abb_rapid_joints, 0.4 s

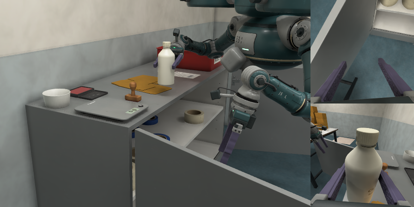R joints -5 57 6 120 -76 43 -43, 377 -167 412, 59 75 -29, 79 -62 0, 66. L joints 14 36 1 108 41 -102 163, 361 303 250, 29 -7 -96, -45 -89 -7, 80. Torso joints 518. Camera 788 1005 659, -29 -91 -31, -95 30 1
T_ROB_R: MoveAbsJ [-5.4,57.1,6.3,120.2,-76.2,43.2,-43.2], vmax, fine, tool0;
T_ROB_R: g_MoveTo 66.0;
T_ROB_L: MoveAbsJ [14.4,35.6,1.3,107.6,40.5,-102.0,163.2], vmax, fine, tool0;
T_ROB_L: g_MoveTo 80.0;
Set_torso [517.9];

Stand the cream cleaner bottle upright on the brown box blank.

T_ROB_R: MoveAbsJ [-6.5,56.7,14.6,106.3,-71.1,46.1,-50.3], vmax, fine, tool0;
T_ROB_R: g_MoveTo 60.1;
T_ROB_L: MoveAbsJ [14.5,35.6,1.3,107.6,40.4,-102.0,163.3], vmax, fine, tool0;
